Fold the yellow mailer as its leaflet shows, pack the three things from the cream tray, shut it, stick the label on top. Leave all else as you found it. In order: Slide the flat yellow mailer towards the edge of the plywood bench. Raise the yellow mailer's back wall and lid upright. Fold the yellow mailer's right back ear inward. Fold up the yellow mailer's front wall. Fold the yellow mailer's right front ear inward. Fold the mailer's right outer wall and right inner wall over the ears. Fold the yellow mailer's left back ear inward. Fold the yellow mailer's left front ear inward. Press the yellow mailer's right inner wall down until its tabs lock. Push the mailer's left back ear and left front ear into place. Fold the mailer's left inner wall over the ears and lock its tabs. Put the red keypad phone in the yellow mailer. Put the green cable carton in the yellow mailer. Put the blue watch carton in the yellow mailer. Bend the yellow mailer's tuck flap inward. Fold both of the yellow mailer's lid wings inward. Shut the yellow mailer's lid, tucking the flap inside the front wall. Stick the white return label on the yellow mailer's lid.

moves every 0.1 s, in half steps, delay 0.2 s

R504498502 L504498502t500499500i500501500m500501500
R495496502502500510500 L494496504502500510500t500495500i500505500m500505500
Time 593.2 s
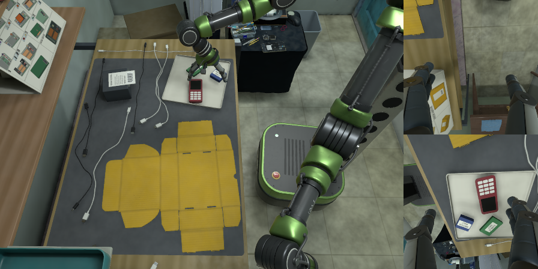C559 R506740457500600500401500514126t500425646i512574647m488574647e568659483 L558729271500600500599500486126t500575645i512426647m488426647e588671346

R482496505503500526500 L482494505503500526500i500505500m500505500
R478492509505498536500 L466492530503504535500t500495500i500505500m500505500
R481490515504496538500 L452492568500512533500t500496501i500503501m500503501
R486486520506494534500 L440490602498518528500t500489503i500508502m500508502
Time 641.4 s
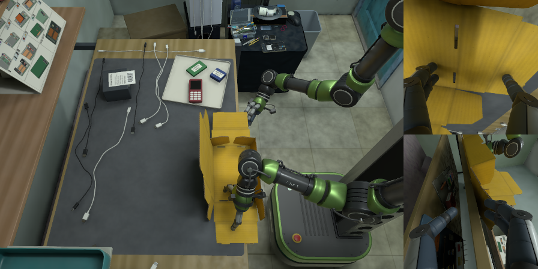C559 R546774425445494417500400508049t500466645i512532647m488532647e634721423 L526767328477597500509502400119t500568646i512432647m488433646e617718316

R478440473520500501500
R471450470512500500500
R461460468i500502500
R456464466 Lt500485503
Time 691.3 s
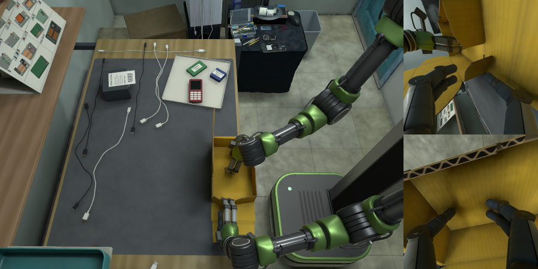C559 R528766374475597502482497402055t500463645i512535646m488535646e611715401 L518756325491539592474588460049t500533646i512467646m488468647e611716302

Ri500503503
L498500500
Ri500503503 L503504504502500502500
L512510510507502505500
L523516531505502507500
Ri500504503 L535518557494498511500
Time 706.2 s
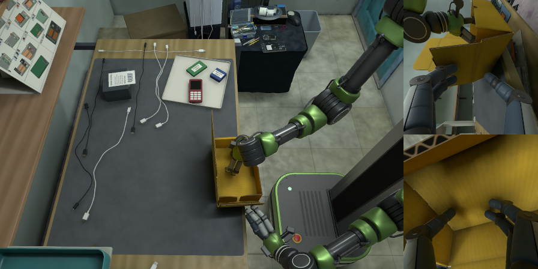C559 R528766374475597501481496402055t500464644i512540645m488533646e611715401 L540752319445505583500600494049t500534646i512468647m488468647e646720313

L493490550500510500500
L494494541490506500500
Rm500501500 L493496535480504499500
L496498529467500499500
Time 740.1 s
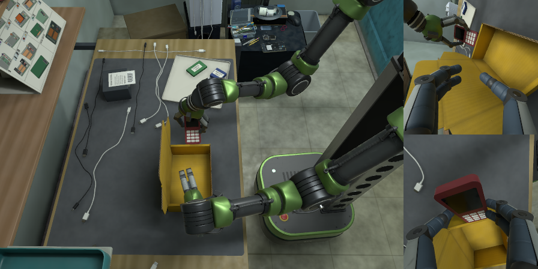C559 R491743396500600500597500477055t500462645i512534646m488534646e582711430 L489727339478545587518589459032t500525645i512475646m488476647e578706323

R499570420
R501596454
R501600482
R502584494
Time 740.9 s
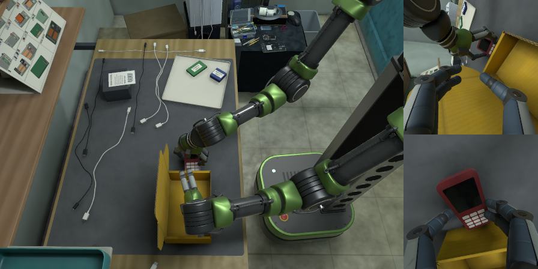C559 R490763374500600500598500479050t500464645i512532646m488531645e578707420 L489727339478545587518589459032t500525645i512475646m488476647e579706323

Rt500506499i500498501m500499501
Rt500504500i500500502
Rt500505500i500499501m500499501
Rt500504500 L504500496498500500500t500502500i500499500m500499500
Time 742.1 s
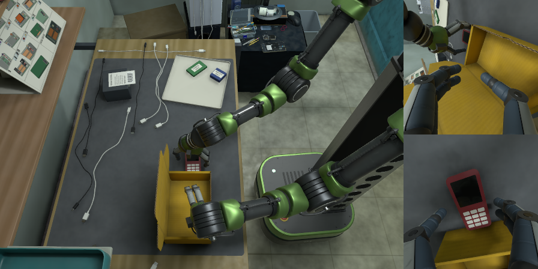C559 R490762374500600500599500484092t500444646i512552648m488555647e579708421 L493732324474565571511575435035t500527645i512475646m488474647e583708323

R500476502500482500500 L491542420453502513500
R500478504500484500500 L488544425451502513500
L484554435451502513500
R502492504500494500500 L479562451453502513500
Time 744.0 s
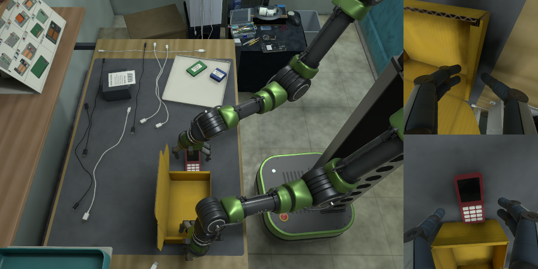C559 R491756375500600500600500500096t500443646i512557647m488556646e580708422 L486757300463590523499525403036t500527645i512475646m488474647e589712327

R502498502
hold
R502504500t500504500i500496500m500495500 Lt500497500i500504500m500505500
R504528500t500505500i500495500 Lt500496500i500505500m500506500
R504554500498498500500t500505500i500495500m500494500 Lt500496500
R504562500498496500500t500505500i500495500m500494500 Lt500496500i500505500m500506500
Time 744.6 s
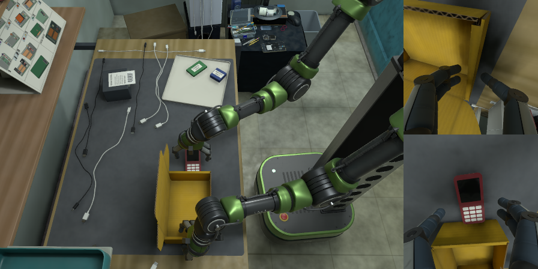C559 R491756375500600500600500500095t500444646i512556647m488556646e580709422 L486757300463590523499525403035t500527645i512475646m488475647e589712327

R504554502t500505500i500495500m500494500 Lt500496500i500505500m500506500
R504532502500496502500t500505500i500495500m500495500 Lt500496500i500505500m500506500
R504516502500498502500t500505500i500495500m500495500 Lt500496500i500505500m500506499
Rt500505500i500495500m500495500 Lt500496500i500505500m500506499
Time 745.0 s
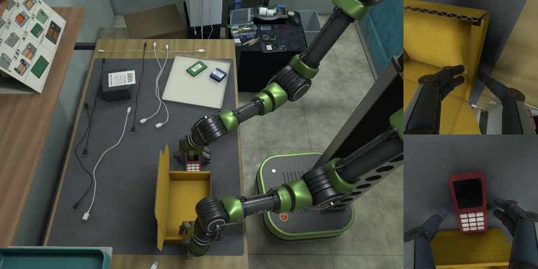C559 R491766374501600500600499501082t500450645i512550647m488548646e580709423 L486757300463590523500525403023t500521645i512481646m488482647e589712327

Rt500505500i500495500m500495500 Lt500496500i500505500m500505500
Rt500505500i500494500m500495500 Lt500496500i500505500m500504500
Rt500505500m500494500 Lt500496500i500505500m500504500
Rt500505500i500495500 Lt500501500i500505500m500501500
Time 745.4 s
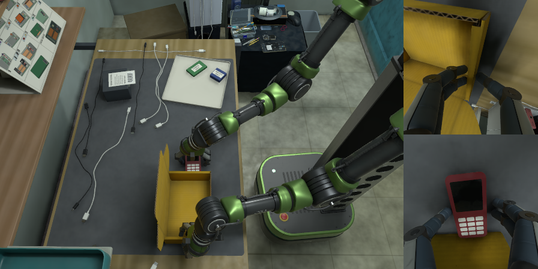C559 R491767374500600500600500502073t500456645i512547646m488545646e581709423 L486757300463590523499525403012t500517645i512487647m488489646e589712327

R500500502t500505500i500494500m500495500 Li500505500
Rt500505500m500495500 Li500505500
Rt500505500i500495500m500495500 Lt500494498i500503498m500504498
Rt500499500i500495500m500495500 Lt500489497i500506497m500508497
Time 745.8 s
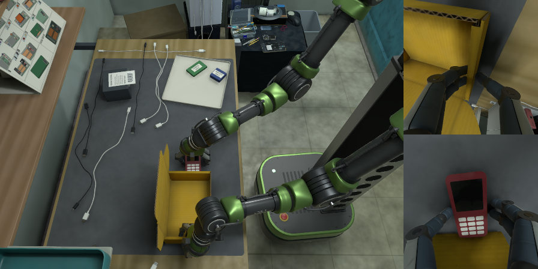C559 R491767374500600500600500502065t500460645i512543646m488541646e581709423 L486757300463590523499525403009t500517645i512492647m488490647e589712327

Rt500499500i500495500m500495500 Lt500486495i500508495m500511496
Ri500495500 Li500509496
Ri500495500m500495500 Lm500511496
Ri500495500 Li500509496
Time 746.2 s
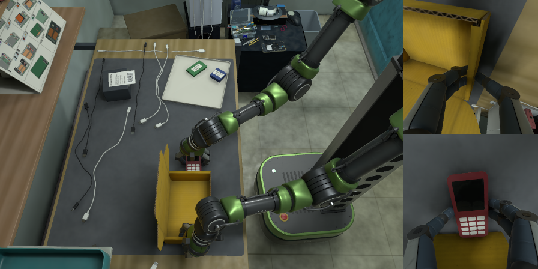C559 R491767374500600500600500502060t500462646i512539646m488538646e581709423 L486757300463590523500525403005t500514645i512493646m488491646e589712327

Rm500495500
R500494504i500495500
R500484506m500500501
R501462510t500503500i500499500m500499500
R501438512t500510499i500497500m500496500
R503420518t500515498i500493499m500491499
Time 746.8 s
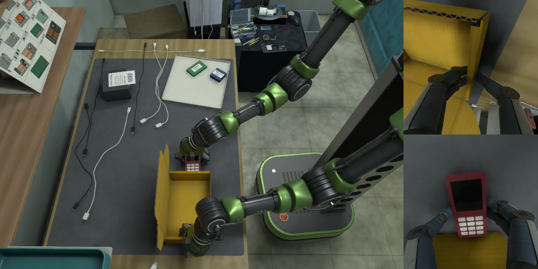C559 R491767375500600500600500502058t500460646i512535646m488535647e581709423 L486757300463590523499525403005t500514645i512493646m488491647e589712327

R503414524500498500500t500514497i500490498m500490498
R504420536500494500500t500514497i500488498m500488498
R505430552m500487498
R506438564500494500500
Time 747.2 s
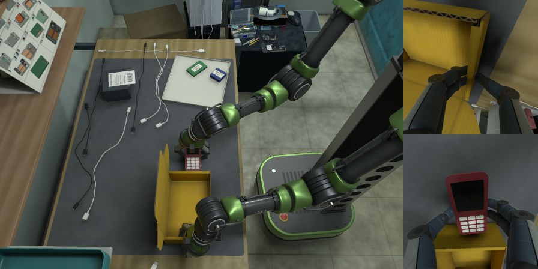C559 R491755377500600500600500502055t500463645i512536647m488536647e581710424 L486757300463590523499525403005t500514645i512493646m488491647e589712327

R508444572500492500500
R508456562
R506474540
hold
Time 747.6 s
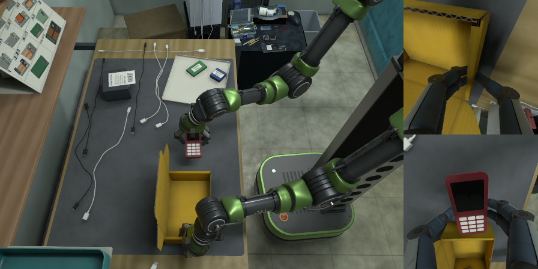C559 R492744387499600500600501506055t500463645i512535647m488536647e583712428 L486757300463590523499525403005t500514645i512493646m488491647e589712327

hold
hold
L504496532500498500500
L508496562
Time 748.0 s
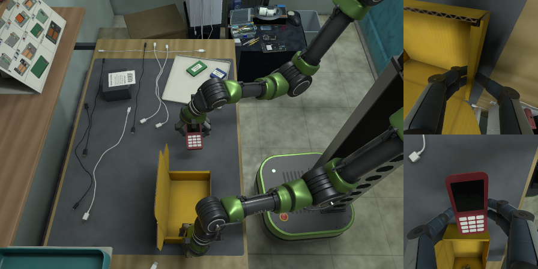C559 R492741391499600500600501508055t500463645i512535647m488536647e584712430 L486757300463590523499525403005t500514645i512493646m488491647e589712327

L509496586500496500500
L509496592498496500500
L509498592500496500500
L509498592500496500500
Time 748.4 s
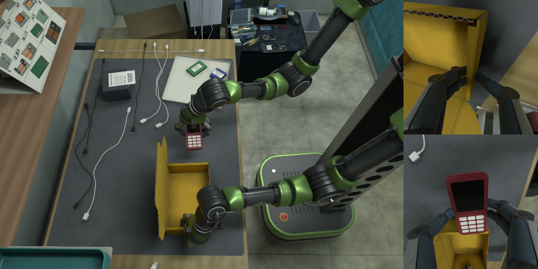C559 R492741391500600500600500508055t500463645i512535647m488536647e584712430 L486757310463590522501524403005t500514645i512493646m488491647e591713330

L511500589500496500500
L509498592500496500500
L509498592500496500500
L509498592502496500500
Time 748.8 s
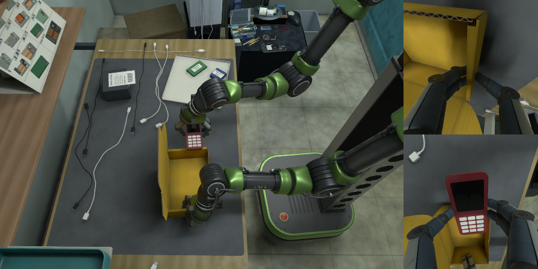C559 R492741391500600500600500508055t500463645i512535647m488536647e584712430 L488757325462590521504524403005t500514645i512493646m488491647e594715335

L511498591502496500500
L511498591502496500500
L511498591500496500500
L509498586
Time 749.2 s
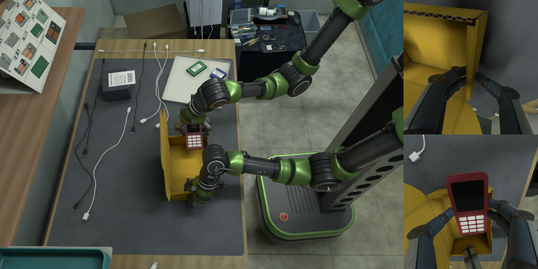C559 R492741391500600500600500508055t500463645i512535647m488536647e584712430 L489757341461590520506524403005t500514645i512493646m488491647e595715340

L505498560500498500500
L504498532i500508497m500511495
hold
L502498502
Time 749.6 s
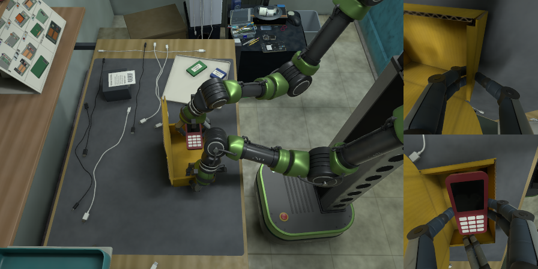C559 R492741391500600500600500508055t500463645i512535647m488536647e584712430 L490757353461590519508524403005t500514645i512493646m488491647e595715344

hold
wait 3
L502498498
hold
hold
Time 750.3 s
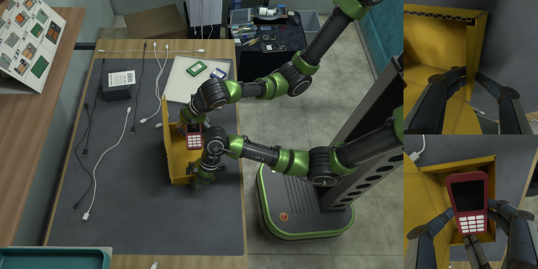C559 R492741391500600500600500508055t500463645i512535647m488536647e584712430 L490757354461590519508524403005t500514645i512492647m488491647e595715344

hold
Lt500491496i500506497m500508496
Lt500497499i500502499m500503499
Lt500501500i500499500m500499500
Lt500502500i500498500m500498500
Lt500503500i500497500m500497500
Lt500504500i500496500m500496500
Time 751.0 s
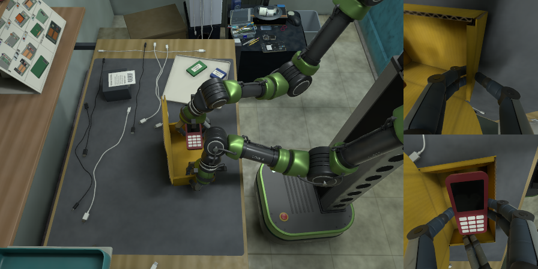C559 R492741391500600500600500508055t500463645i512535647m488536647e584712430 L490757354461590519508524403008t500515645i512491647m488490647e595715344

Lt500512500i500485500m500486500
Lt500509500
Lt500505500
Lm500496500
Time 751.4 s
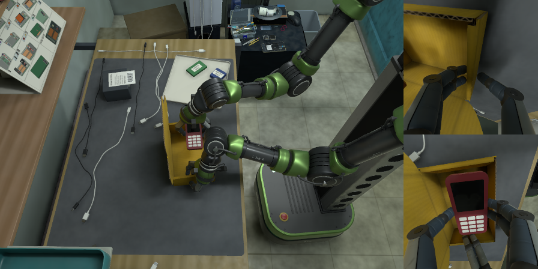C559 R492741391500600500600500508055t500463645i512535647m488536647e584712430 L490757354461590519508524403023t500523645i512483647m488482647e595715344

R500502498 L504498500502500502500
R493518486500498500500 L508488498510504503500
R486536473 L512476493518508505500
R484548461 L519458487528512504500
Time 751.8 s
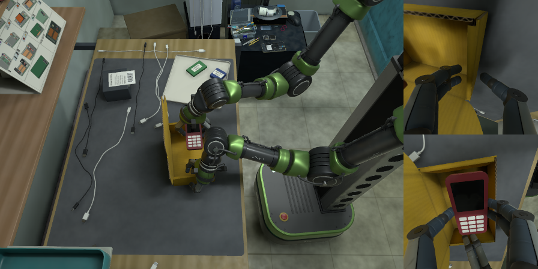C559 R492742391500600500600500508055t500463645i512535647m488536647e583712430 L490757354461590520508525403033t500526645i512475647m488476647e595715344

R487552455500498500500 L527444478536514506500
R493552450 L530444458541516508500
R497550448500496500500 L529450444543514508500
R503550448 L513458453542506498500
